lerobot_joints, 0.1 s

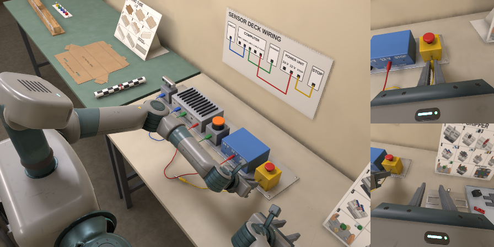R joints 75 66 -97 134 19 -68 -94, 610 -321 165, 78 0 -63, 0 -100 0, 45. L joints 70 6 -98 91 20 -81 -83, 715 -76 64, 76 -1 -65, 0 -100 1, 11. Torso joints 742. Base. Camera 46 -562 1100, 42 60 -68, 81 -58 -1
{"right_j1.pos": 75.3, "right_j2.pos": 66.3, "right_j3.pos": -97.3, "right_j4.pos": 134.1, "right_j5.pos": 19.0, "right_j6.pos": -67.7, "right_j7.pos": -94.3, "right_grip.pos": 35, "left_j1.pos": 69.8, "left_j2.pos": 6.3, "left_j3.pos": -98.5, "left_j4.pos": 90.5, "left_j5.pos": 19.5, "left_j6.pos": -81.2, "left_j7.pos": -83.3, "left_grip.pos": 9, "t1.pos": 742.0, "forward.pos": 0.0, "left.pos": 0.0, "turn_left.pos": 0.0}

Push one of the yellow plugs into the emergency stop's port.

{"right_j1.pos": 75.3, "right_j2.pos": 66.3, "right_j3.pos": -97.3, "right_j4.pos": 134.1, "right_j5.pos": 19.0, "right_j6.pos": -67.7, "right_j7.pos": -94.4, "right_grip.pos": 35, "left_j1.pos": 70.0, "left_j2.pos": 6.1, "left_j3.pos": -98.3, "left_j4.pos": 89.1, "left_j5.pos": 19.9, "left_j6.pos": -80.1, "left_j7.pos": -83.8, "left_grip.pos": 0, "t1.pos": 742.0, "forward.pos": 0.0, "left.pos": 0.2, "turn_left.pos": 0.0}
